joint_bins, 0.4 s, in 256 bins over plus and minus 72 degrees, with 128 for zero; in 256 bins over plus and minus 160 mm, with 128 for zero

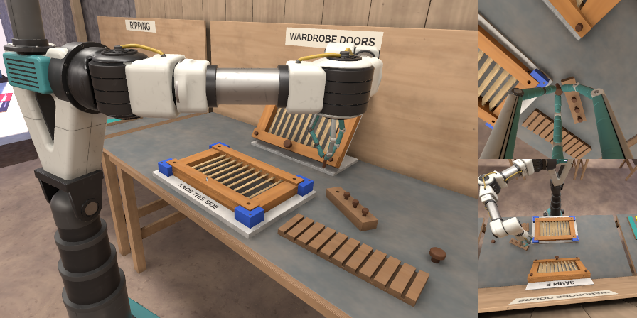R joints 95 67 -91 78 -90 90 -79, 566 -445 143, 1 0 -100, 0 -100 0, 13, tips 0 -9 200, 12 9 201, -11 8 201. Torso joints 320. Base. Camera -345 -696 549, 77 48 -42, 53 -85 0

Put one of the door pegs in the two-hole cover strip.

128 112 128 137 129 127 152 0 128 128 128 128 128 128 128 128 128 128 128 128 128
